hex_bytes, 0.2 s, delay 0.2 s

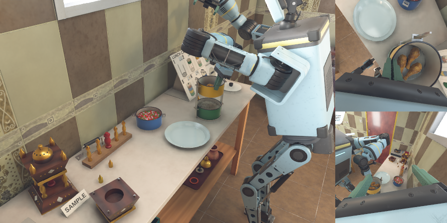R 202 300 1570, -33 27 -91, -89 -40 21, 110. L 251 637 1288, -30 95 -5, -21 -2 98, 3. Base. Camera 846, 0 52 85, 100 0 0

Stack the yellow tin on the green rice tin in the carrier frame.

8008008008008008000007A97FD91E800800800FF0800800800
